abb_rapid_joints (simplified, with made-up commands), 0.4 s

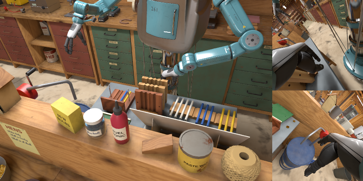R joints 11 51 -5 117 42 -78 24, 441 -367 259, 0 0 -100, 100 0 0, 96, tips 15 -12 123, 21 106 124, 4 106 125. L joints 21 53 -65 114 59 -41 -30, 258 140 68, -3 -1 -100, -20 98 -1, 5, tips 15 -32 124, 15 -61 126, 6 -43 74. Torso joints 504. Base. Camera 1099 591 835, -59 -49 -64, -59 80 -6
T_ROB_R: MoveAbsJ [11.1,51.5,-4.6,117.2,42.1,-78.4,24.2], v10, fine, tool0;
T_ROB_R: g_MoveTo 96.0;
T_ROB_R: Set_thumb [15.0,-12.0,123.1];
T_ROB_R: Set_index [21.2,105.6,124.3];
T_ROB_R: Set_middle [4.0,106.3,125.3];
T_ROB_L: MoveAbsJ [20.5,52.5,-65.3,113.9,59.3,-41.1,-29.7], v10, fine, tool0;
T_ROB_L: g_MoveTo 5.1;
T_ROB_L: Set_thumb [14.9,-32.3,124.2];
T_ROB_L: Set_index [15.4,-61.5,125.7];
T_ROB_L: Set_middle [6.4,-43.4,74.4];
Set_torso [504.3];
Set_base [0.0,0.0,0.0];

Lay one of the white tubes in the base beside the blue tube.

T_ROB_L: MoveAbsJ [22.2,60.5,-65.4,108.0,77.3,-36.1,-49.2], v200, fine, tool0;
T_ROB_L: g_MoveTo 5.0;
T_ROB_L: Set_thumb [14.9,-32.1,124.2];
T_ROB_L: Set_index [15.0,-61.2,124.9];
T_ROB_L: Set_middle [6.3,-43.3,74.8];
Set_base [-0.1,0.0,0.0];
